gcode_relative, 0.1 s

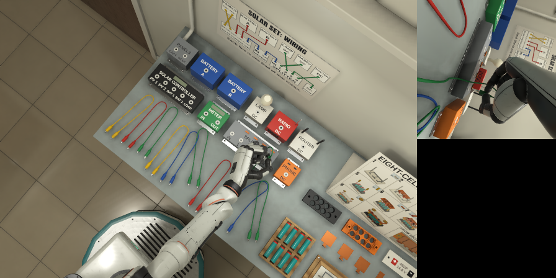R 771 -12 85, 80 -49 -35, 52 85 0, 0, tips 24 54 155, 26 78 157, 9 64 89, -14 61 79, -31 59 72. Base. Camera 496 43 1404, 12 11 -99, 71 -70 1

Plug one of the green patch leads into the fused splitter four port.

G4 P0
